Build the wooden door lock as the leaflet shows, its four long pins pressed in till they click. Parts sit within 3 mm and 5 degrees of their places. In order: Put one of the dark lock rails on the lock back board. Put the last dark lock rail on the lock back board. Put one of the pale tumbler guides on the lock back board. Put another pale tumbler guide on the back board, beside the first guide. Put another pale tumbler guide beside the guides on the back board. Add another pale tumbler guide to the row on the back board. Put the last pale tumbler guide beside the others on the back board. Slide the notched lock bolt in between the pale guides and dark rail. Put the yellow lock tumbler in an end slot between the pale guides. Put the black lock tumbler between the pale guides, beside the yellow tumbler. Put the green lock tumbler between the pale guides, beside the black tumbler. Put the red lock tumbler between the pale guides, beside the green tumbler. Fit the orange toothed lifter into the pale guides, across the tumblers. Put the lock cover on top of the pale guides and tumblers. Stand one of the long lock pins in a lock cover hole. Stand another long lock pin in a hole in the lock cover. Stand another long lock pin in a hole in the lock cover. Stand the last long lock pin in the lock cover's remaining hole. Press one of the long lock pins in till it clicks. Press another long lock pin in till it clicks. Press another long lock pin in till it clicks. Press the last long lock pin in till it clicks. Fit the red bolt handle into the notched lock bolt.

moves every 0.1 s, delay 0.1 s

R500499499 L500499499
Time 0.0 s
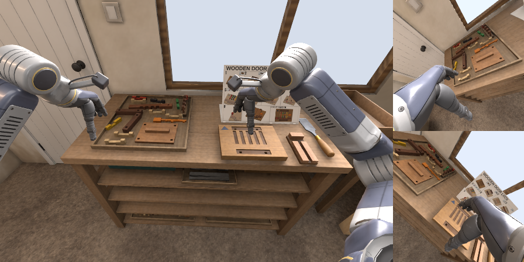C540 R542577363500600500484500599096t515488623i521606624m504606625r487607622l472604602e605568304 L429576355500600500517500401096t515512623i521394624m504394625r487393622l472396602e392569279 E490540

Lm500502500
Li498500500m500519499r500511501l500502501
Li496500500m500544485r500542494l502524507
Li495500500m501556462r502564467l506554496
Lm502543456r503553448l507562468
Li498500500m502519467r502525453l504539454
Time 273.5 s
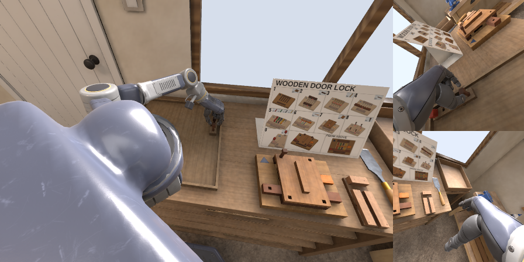C549 R639574257500600500581500559096t515488623i521606624m504606625r487607622l472604602e615565175 L524637384505600499401505515011t515471624i515434625m506456574r490460566l479461559e440572342 E554549

hold
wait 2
Lt500496500i500504500
L500500499
Lt500496500i500504500
Lt500496500i500504500
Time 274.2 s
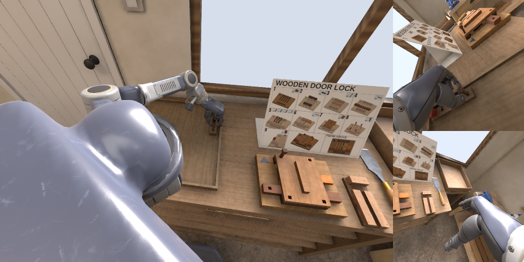C549 R639574257500600500581500559096t515488623i521606624m504606625r487607622l472604602e615565175 L524638385505600499401505515007t515469624i515437625m506456574r490460566l479461559e440573342 E554549

Lt500501500i500505500
Lt500498499i500503499
Lt501493498i501506498m500500498r500500498l500499498
L499499499t501488497i501507497m500500497r500500497l501500497
L499496499t501490497
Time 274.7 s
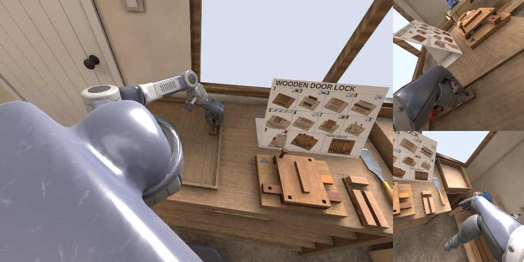C549 R639574257500600500581500559096t515488623i521606624m504606625r487607622l472604602e615565175 L525638385505600499401505515005t515469624i516440625m506456574r490460565l479461559e441573342 E554549

L500489499t501490497i501509497m500500497r500500497l501499497
L501482498m500500497r500500497l501499497e498486502
L508473494m500500497
L517468490m500500497r500500497l500500498
L533472483500499500500
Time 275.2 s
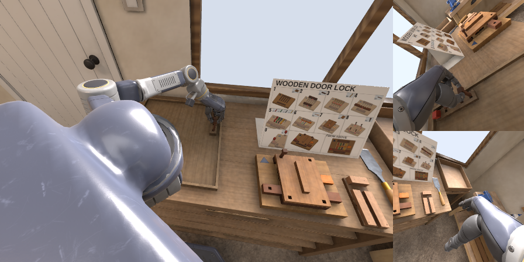C549 R639574257500600500581500559096t515488623i521606624m504606625r487607622l472604602e615565175 L526631384505600499401505515004t515467624i516439625m507456569r490460561l479460554e440568343 E554549

L546480476m500500497r500499497l500500498e520484515
L553488472e528485518
L554494471m500500497l500499498e535489519
L555498471e539492518
L555499471500499500500m500499497r499499499e544489517
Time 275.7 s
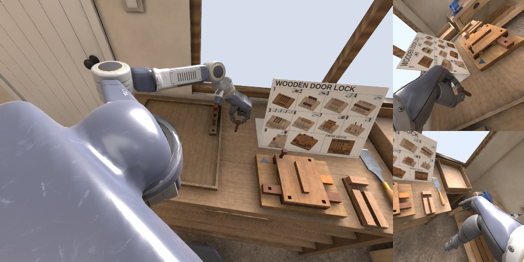C549 R639574257500600500581500559096t515488623i521606624m504606625r487607622l472604602e615565175 L550622371504600499401504514004t515467624i516439625m507456565r491459557l479460552e451560350 E554549

L555499471e547490514
L555499471500499499500e549492511
L555499471r500498499l500499500e552494508
L555499471e553493503
L554499472e555496499
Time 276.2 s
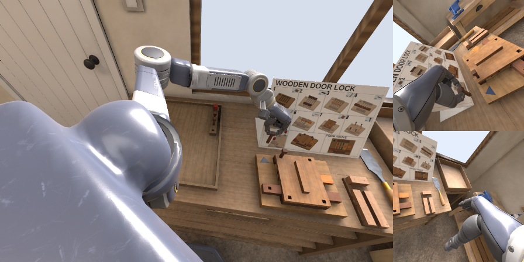C549 R639574257500600500581500559096t515488623i521606624m504606625r487607622l472604602e615565175 L581622356504600499401504513004t515467624i516439625m507455563r490458556l478459551e477555357 E554549

L553500472500499499500e556497494
L550499473
L544499477
L533498482
L521501488
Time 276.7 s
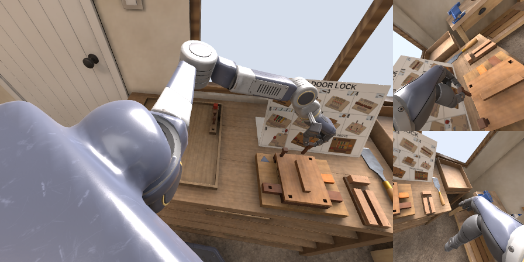C549 R639572257500600500581500558096t515488623i521606624m504606625r487607622l472604602e615564175 L609620341505600498401505512004t515467624i516439625m507455562r490457556l478458551e505552354 E554549

L510503494
L502505498
L498504500e504500499
L498502500e502500500
hold
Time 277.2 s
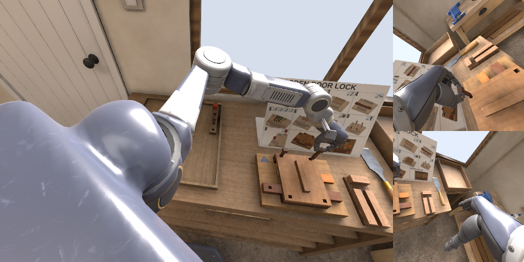C549 R639573257500600500581500559096t515488623i521606624m504606625r487607622l472604602e615564175 L615622338505600499401505512004t515467624i516439625m507455562r490457556l478458551e512554351 E554549

hold
L499499500
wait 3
L498499500
hold
hold
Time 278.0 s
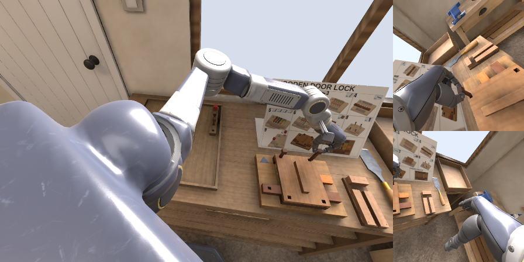C549 R639574257500600500581500559096t515488623i521606624m504606625r487607622l472604602e615565175 L615624338505600499401505512004t515467624i516439625m507455562r490457556l478458551e511555352 E554549

hold
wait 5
L498501501500498499500
L497504501501497499500
L498506500501498499500
L499507500
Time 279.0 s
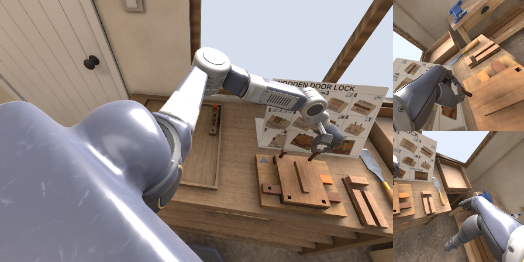C549 R639574257500600500581500559096t515488623i521606624m504606625r487607622l472604602e615565175 L615625339506600500401506510004t515467624i516439625m507455562r490457556l478458551e511554352 E554549

L499508499
L498508499
L498507499
L499505500
L499503499
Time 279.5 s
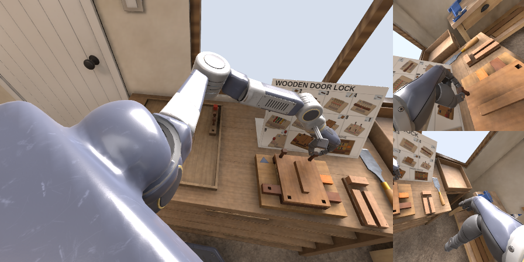C549 R639574257500600500581500559096t515488623i521606624m504606625r487607622l472604602e615565175 L615629339506600500401506510004t515467624i516439625m507455562r490457556l478458551e511557352 E554549

hold
hold
hold
L499500500t500496499i501505499
Lt499500500i500501500
